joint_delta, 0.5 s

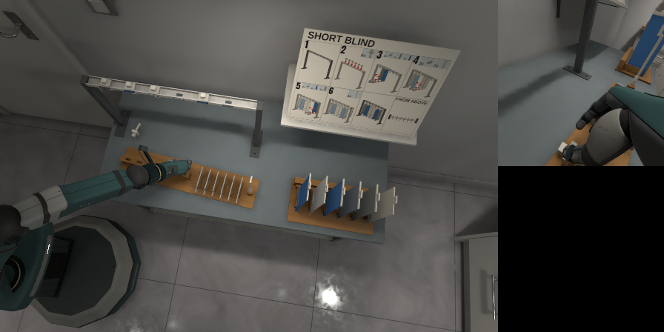R joints -42 40 86 13 43, 557 493 79, -13 44 -89, 99 15 -7, 17, tips 15 25 124, 15 70 126, 6 44 74. Torso joints 474. Base. Camera 853 171 1316, -3 27 -96, 99 16 1

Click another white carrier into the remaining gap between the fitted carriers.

R494542497459507501t501500500i500500500m500500500 B500500500
